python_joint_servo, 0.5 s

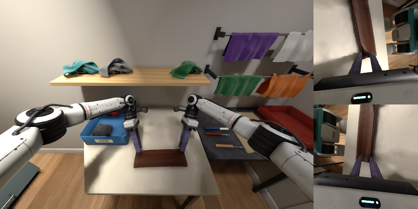R joints 67 20 -73 52 95 -103 126, 462 -137 49, -51 23 -83, 85 -1 -52, 29. L joints 79 16 -102 51 -60 90 -55, 457 96 49, -51 -22 -83, -85 1 52, 29. Torso joints 394. Base. Head 0 38. Camera 157 0 576, 79 0 -61, 0 -100 0
right.servo_j([1.167, 0.349, -1.271, 0.912, 1.661, -1.799, 2.207])
right.gripper.move(0.029)
left.servo_j([1.383, 0.273, -1.781, 0.897, -1.053, 1.577, -0.956])
left.gripper.move(0.029)
torso.move(0.394)
base.move(0.000, 0.000, 0.000)
head.move(-0.002, 0.659)

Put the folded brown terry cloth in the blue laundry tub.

right.servo_j([1.209, 0.552, -1.266, 1.277, 1.604, -1.656, 2.310])
left.servo_j([1.527, 0.432, -1.816, 1.263, -1.158, 1.347, -0.809])
